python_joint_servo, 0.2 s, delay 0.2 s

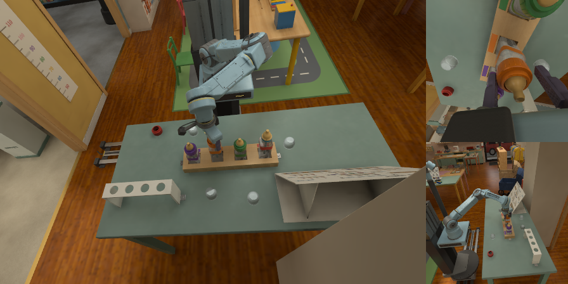R joints -38 62 -86 84 27 109 160, 619 -17 160, 0 0 -100, 86 50 0, 59. Torso joints 497. Base. Camera 1086 75 806, -56 -10 -82, 2 99 -13
arm.servo_j([-0.660, 1.081, -1.504, 1.470, 0.467, 1.895, 2.788])
arm.gripper.move(0.059)
torso.move(0.497)
base.move(0.000, 0.000, 0.000)

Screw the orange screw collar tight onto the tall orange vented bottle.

arm.servo_j([-0.596, 0.973, -1.319, 1.421, 0.398, 1.744, 2.333])
